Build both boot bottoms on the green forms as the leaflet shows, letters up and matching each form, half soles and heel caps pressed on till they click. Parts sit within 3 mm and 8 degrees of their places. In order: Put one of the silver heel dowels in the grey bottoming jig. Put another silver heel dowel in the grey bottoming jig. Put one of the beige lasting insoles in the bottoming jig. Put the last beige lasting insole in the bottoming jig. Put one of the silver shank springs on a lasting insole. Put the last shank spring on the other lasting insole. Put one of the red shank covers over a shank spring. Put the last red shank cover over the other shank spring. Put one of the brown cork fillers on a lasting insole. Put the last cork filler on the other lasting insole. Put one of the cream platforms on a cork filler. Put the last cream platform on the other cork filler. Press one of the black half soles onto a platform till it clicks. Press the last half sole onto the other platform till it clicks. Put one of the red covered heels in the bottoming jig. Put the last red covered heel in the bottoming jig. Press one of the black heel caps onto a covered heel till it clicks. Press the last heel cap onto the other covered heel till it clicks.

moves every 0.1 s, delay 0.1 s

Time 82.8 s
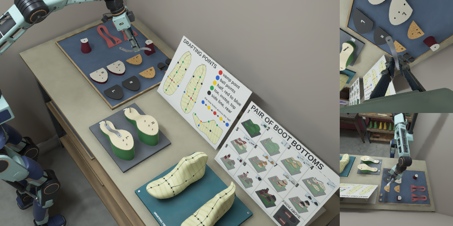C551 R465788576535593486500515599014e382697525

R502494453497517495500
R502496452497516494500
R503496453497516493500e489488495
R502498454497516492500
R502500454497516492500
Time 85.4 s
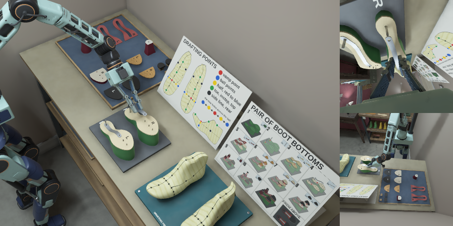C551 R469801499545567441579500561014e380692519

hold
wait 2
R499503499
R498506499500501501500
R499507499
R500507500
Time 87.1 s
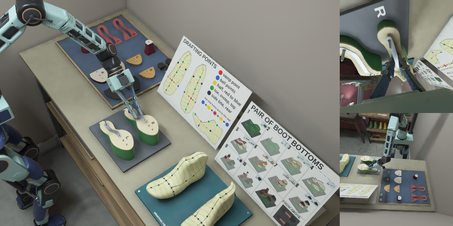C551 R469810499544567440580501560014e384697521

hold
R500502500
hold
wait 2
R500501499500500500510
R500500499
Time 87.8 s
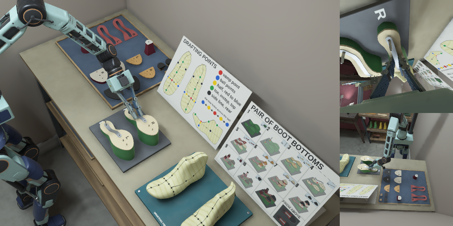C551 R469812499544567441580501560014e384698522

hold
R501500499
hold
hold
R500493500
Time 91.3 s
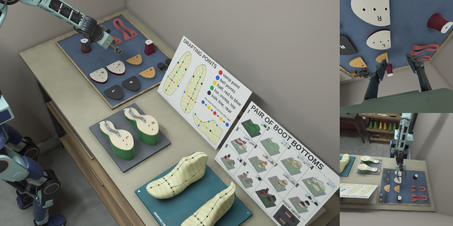C551 R435804596522584550420487558067e364682531

R489501532501482500500
R488502531501482500500
R488502531501481500500
R489502531501482499500
R489503531500482498500
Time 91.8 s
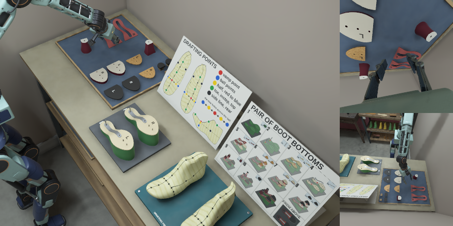C551 R429805613503584555405486527067e369690536

R488503531500481498500
R489503530500482498500
R490503530500482498500e505521519
R489504530500482498500e504523520
R490505530500483497500
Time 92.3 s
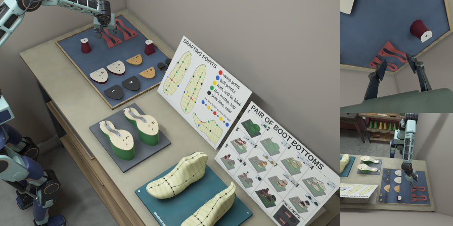C551 R423806629487584552401490492067e373700545

R490505529500483496500
R489505530500482495500
R489507530499482495500
R489508530500483494500
R490509529500483494500
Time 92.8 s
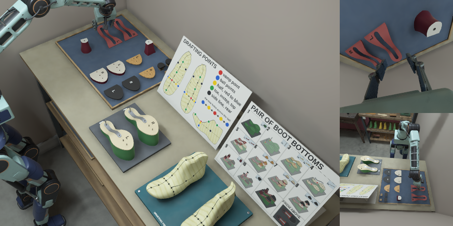C551 R417810645477587545408496460067e374714556

R491510525500486495500
R493511521500489495500
R497507512501494497500
hold
hold
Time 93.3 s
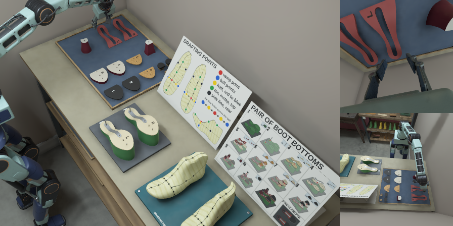C551 R413814656475588540418503442067e373731564

hold
R499504502500499499500
R499507503500498499500
R499506503
hold
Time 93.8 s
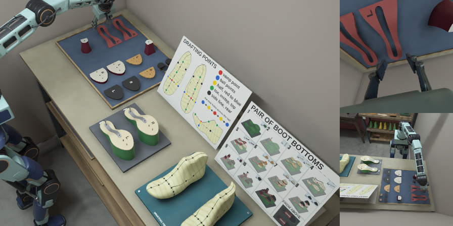C551 R413816656475589539419504441067e373732565

hold
hold
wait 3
R501504500
R501509500
R501512500
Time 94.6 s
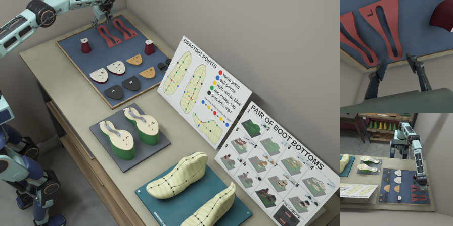C551 R413817657475589540419504441067e374733565

R501511500
R500511500
R500511500
R500508500
R500505500
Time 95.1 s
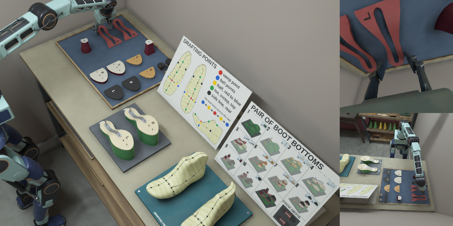C551 R413823657475588540419504441067e374737565

R500503500
hold
hold
R500500500499500500473
hold
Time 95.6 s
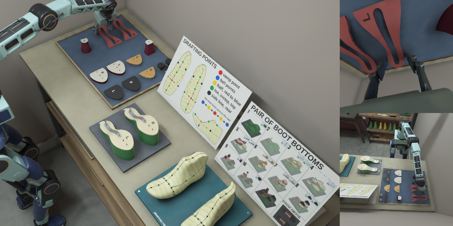C551 R414824657475589539419504441067e374738566

hold
hold
hold
hold
hold
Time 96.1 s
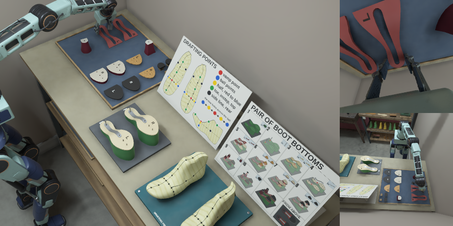C551 R413824657475589539419503441053e374739566

hold
R500492499
R500485497
R501481488499500499500
R503481477
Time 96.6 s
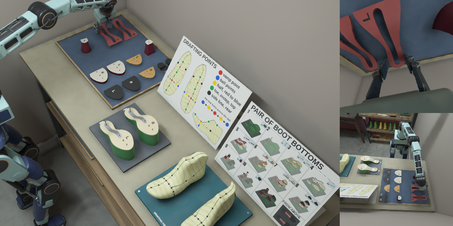C551 R414820656476589539419504441053e374736565

R505482466498500498500
R506485457497500498500e495455483
R506487451496500498500
R506489449495500498500
R507491448495499498500
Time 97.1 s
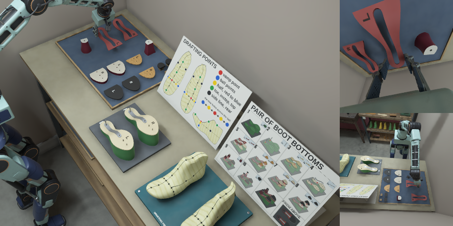C551 R417812634480591536419505441052e373712557

R507492448495499498500
R507493448495500498500
R506494448496500498500
R507495447496500498500
R508495448495500498500
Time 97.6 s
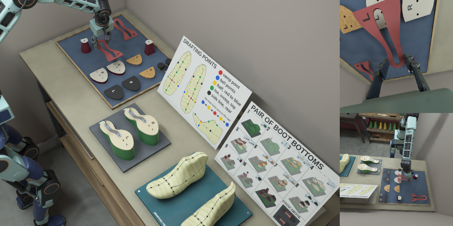C551 R420808606484594530419505441052e371696544

R508495448495499498500e494484484
R507496448496499498500e494485484
R507497447496500498500
R507497447496500498500
R508497447495500498500
